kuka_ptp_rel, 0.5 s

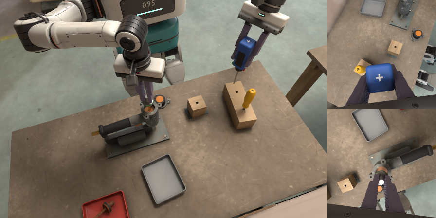R joints 116 24 -93 82 -68 100 -91, 482 -109 260, 0 0 -100, -50 -86 0, 14. L joints 124 62 -98 104 117 -84 -15, 455 232 280, 20 -35 -92, -86 -50 0, 42. Torso joints 269. Camera 884 -142 854, -50 10 -86, 30 95 -6

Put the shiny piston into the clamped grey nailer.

R: PTP_REL {A1 -1.99, A2 0.85, A3 -0.70, A4 2.36, A5 -1.50, A6 -2.22, A7 0.89}
R: GRIP(0.0)
L: GRIP(31.8)
